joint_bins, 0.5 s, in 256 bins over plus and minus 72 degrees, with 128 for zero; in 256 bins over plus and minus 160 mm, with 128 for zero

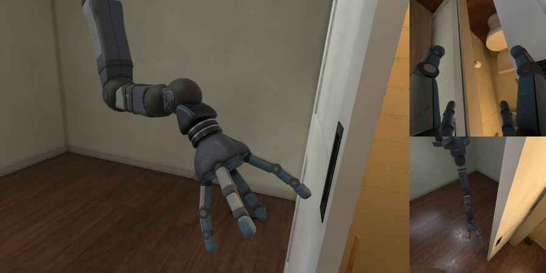R joints -25 17 88 -4 -56 -33, 522 262 944, 66 36 -66, 21 76 62, 150, tips 0 -86 147, 86 0 147, 0 86 147, -86 0 147. Torso joints 543. Base. Camera 845 73 1188, -92 28 -29, 27 96 6

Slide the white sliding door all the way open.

128 146 97 116 142 127 255 128 128 128 128 128 128 128 128 128 128 128 128 128 128 128 128
